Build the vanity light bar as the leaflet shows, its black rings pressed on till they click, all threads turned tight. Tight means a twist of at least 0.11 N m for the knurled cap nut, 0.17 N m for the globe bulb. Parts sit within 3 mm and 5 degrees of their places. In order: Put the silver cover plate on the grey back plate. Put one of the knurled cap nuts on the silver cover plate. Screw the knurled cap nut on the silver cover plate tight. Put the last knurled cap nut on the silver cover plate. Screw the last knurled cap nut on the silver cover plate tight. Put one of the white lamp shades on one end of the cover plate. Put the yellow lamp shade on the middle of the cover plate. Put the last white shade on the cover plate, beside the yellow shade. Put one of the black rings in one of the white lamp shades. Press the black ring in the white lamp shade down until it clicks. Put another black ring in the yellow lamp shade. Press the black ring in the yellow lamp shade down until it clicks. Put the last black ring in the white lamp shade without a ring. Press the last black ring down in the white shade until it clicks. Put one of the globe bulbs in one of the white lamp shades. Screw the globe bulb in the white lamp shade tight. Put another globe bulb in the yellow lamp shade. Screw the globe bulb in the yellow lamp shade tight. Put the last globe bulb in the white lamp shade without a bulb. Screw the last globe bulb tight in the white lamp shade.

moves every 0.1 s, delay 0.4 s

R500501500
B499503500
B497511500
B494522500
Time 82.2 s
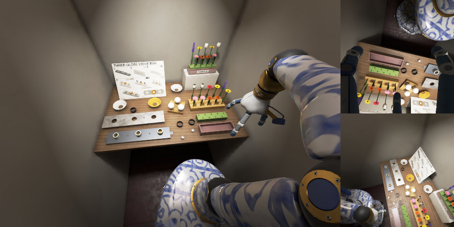C553 R576603319500600500401500517142t500418647i571541647m429541647e544531245

B492530500
B491534500
B491531500
B493525500
B496514500
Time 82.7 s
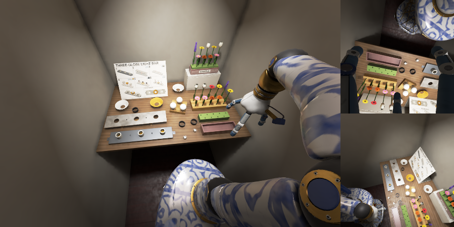C553 R576603319499600500401499517142t500418647i571541647m429541647e544531245

hold
hold
hold
hold
hold
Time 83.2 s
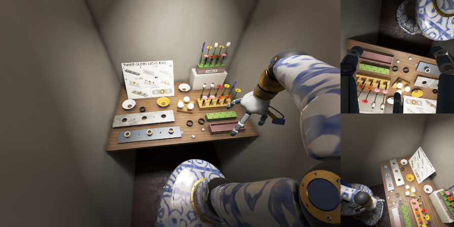C553 R577603319500600500401500517142t500418647i571541647m429541647e545531245

hold
hold
R499501502500501500500
R499501507500503499500
R497502514499506499500
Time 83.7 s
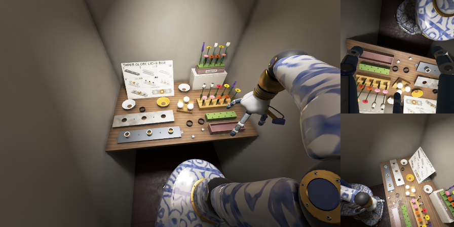C553 R576603319499600500401500517142t500418647i571541647m429541647e544531245

R495503521499509498500
R492504529499513497500
R488505535499516497500
R483508542499518496500
R478511548500521495500
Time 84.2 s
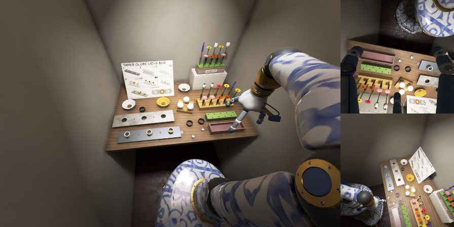C552 R576603323501600499403501522142t500418647i571541647m429541647e545531248

R470515552501523495500e497508546
R462519554502525495500
R454523555503526494500
R446527554504527493500
R438532551506527494500
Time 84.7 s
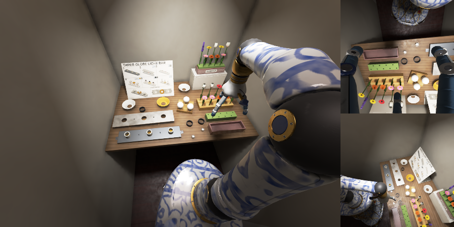C552 R565607347508600495418509556142t500418647i571541647m429541647e546533270

R431537546507528494500
R426540540508528495500
R423544532509528496500e464533537
R422546524509527497500e464535531
R423547516509525498500e462536525
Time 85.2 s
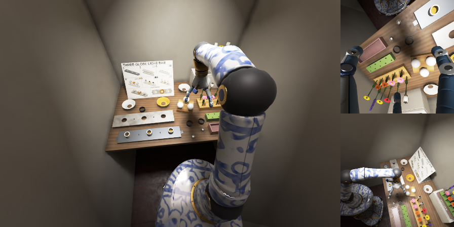C553 R536622373517598495455513588142t500418647i571541647m429541647e535544296

R425546508509524498500e461537518
R431545501509522499500e462535512
R438542496508520499500e466533507
R445538493507518500500e470530504
R454534492507516501500e475525501
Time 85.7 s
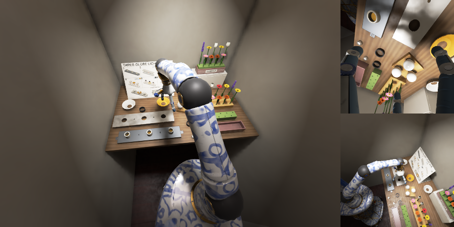C553 R501643383522598498497503600142t500418647i571541647m429541647e519559310

R463528491506513501500e480520499
R473522492504509501500
R482515494503506500500
R491508497
R496503499
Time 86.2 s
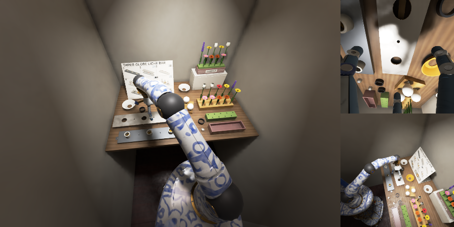C553 R471664380524597502533490594142t500418647i571541647m429541647e500579315

R500501500500500501500
hold
hold
R496504501t500502501i498499501m502499501
R492508501t500506502i492495503m508495503
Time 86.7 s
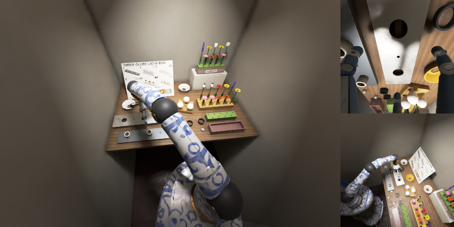C553 R465668378524597503538488592142t500418647i571541647m429541647e497582314

R490512501t500503501i496498502m504498502
R492515500t500499499i501501499m499501499
R494518500
R497520500
R499520500i502501499m498501499
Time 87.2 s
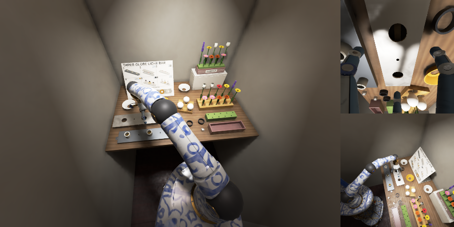C553 R463670379524597503538488592139t500422648i567539648m433539648e496584314

R500519500t500503500i499499500m501499500
R500515500t500509500i493496500m507496500
R500510500t500512500i490494500m510494500
Rt500510500i491495500m509495500
Rt500507499i491495499m509495499
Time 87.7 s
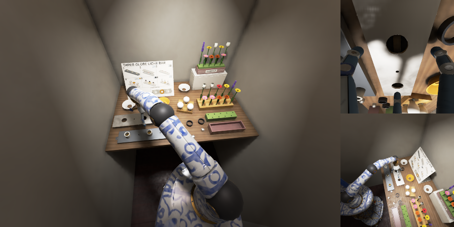C553 R461680379524597503538488592142t500420647i569540647m431540647e494592316

Rt500497500i501501499m509495499
Rt500497501i498498501m502499501
Rt500505503i489493503m507496502
R500501500t500513503i479487502m514492502
R501500500t500515502i478487501m518490500
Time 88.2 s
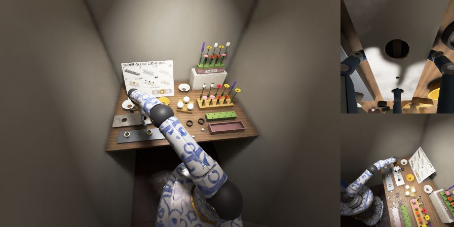C553 R461682379524597503538488592118t500431646i559535646m445532647e493593316

R502494499t500517501i477484499m517490498
R504486498t500521499i479481498m512493497
R509479494500501500500t500520500i483478499m506496499
R516476489500502500500t500519500i485476499m501499500
R521477487t500514501i490477499m493504501
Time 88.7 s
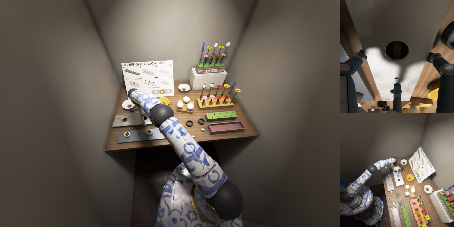C553 R462681378524597503538488592101t500431648i551537647m462522648e494592316

R523481486500502501500t500510501i495479500m488507501
R519490488t500508501i496484500m486509501
R513497491499501500500t500506501i496488501m491506500
R507501495t500506501i495491501m494504500
Rt500510502i490488501m502498500
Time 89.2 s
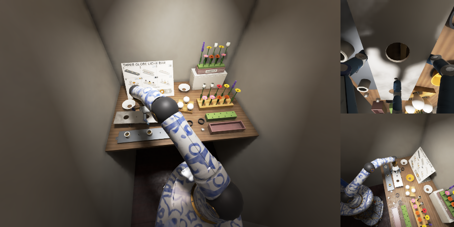C553 R470671374524597503540487591102t500431646i554536647m462522647e498576312

Rt500516501i482484500m512492499
Rt500520501i477482500m517489498
Ri477481499m513492498
Rt500519501i479479500m504498500
R500499497500500501500t500513501i487479500m491506501
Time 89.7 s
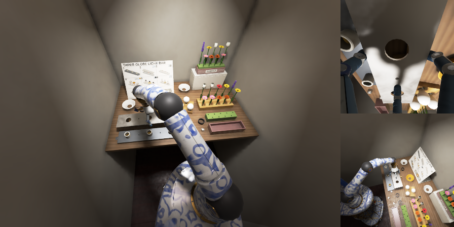C553 R473670371525597502540488591108t500431647i557534646m456526647e500572310

R500499491t500510502i492482501m486509502
R501500483t500507501i495485501m485510501
R502500475500499501500t500506501i496488501m491506500
R502500469t500509501i493489501m498500500
R502501463500499501500t500514502i486485501m509494500
